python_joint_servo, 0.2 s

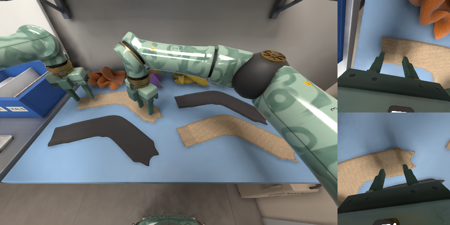R joints 113 -5 -90 71 -122 110 -98, 542 92 835, 0 1 -100, -66 -75 -1, 49. L joints 122 55 -104 85 131 -105 74, 604 367 837, 1 -1 -100, 21 -98 1, 49. Torso joints 143. Base. Head 0 50. Camera 240 0 1168, 64 0 -77, 0 -100 0
right.servo_j([1.966, -0.096, -1.571, 1.235, -2.132, 1.920, -1.708])
right.gripper.move(0.049)
left.servo_j([2.122, 0.959, -1.809, 1.478, 2.279, -1.833, 1.287])
left.gripper.move(0.049)
torso.move(0.143)
base.move(0.000, 0.000, 0.000)
head.move(-0.001, 0.873)

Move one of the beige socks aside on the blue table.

right.servo_j([1.948, -0.100, -1.582, 1.232, -2.143, 1.896, -1.705])
left.servo_j([2.092, 0.958, -1.801, 1.492, 2.247, -1.790, 1.276])
